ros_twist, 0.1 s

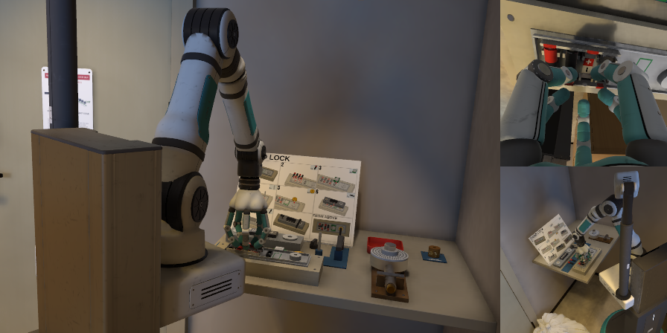R 438 170 80, -9 -11 -99, -23 -96 12, 40, tips 0 -27 146, 27 -9 147, 17 24 146, -17 23 146, -27 -9 146. Base. Camera -437 -701 528, 70 69 -19, 71 -70 5

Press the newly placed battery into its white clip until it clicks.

twist: {linear: {x: 0.005, y: 0.003, z: 0.057}, angular: {x: 0.02, y: 0.01, z: 0.04}}
gripper: {position: 0.046}
thumb: {thumb_x: 0.000, thumb_y: -0.013, thumb_z: 0.006}
index: {index_x: 0.000, index_y: 0.000, index_z: 0.000}
middle: {middle_x: 0.000, middle_y: 0.000, middle_z: 0.000}
ring: {ring_x: 0.000, ring_y: 0.000, ring_z: 0.000}
little: {little_x: 0.000, little_y: 0.000, little_z: 0.000}
cmd_vel: {linear: {x: 0.000, y: 0.000}, angular: {z: 0.00}}
